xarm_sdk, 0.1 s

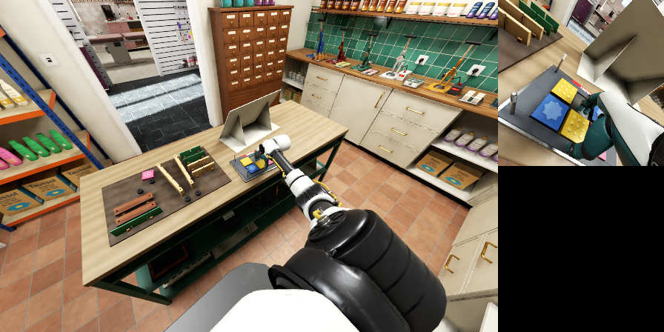R 514 -536 37, 0 0 -100, 99 -14 0, 65, tips 15 7 124, 24 87 125, 7 87 125, -10 41 64, -21 39 57. Base. Head -40 46. Camera 55 -58 693, 53 -45 -72, -64 -77 0
arm.set_servo_cartesian([514.3, -536.0, 36.7, -179.9, -0.1, 81.9])
arm.set_gripper_position(576)
arm.move_thumb(15.5, 7.0, 124.4)
arm.move_index(24.1, 86.8, 125.5)
arm.move_middle(6.6, 87.3, 125.1)
arm.move_ring(-9.8, 40.5, 63.5)
arm.move_little(-21.3, 39.1, 57.4)
base.move(0.0, 0.0, 0.0)
head.move(-40.0, 45.8)

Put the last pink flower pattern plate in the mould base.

arm.set_servo_cartesian([514.5, -536.6, 75.7, -179.9, -0.1, 81.9])
arm.set_gripper_position(573)
arm.move_thumb(15.5, 7.1, 124.5)
arm.move_index(24.1, 87.4, 125.4)
arm.move_middle(6.6, 87.4, 125.2)
arm.move_ring(-9.8, 40.5, 65.5)
arm.move_little(-20.7, 39.5, 59.5)
base.move(-0.1, -0.1, 0.0)
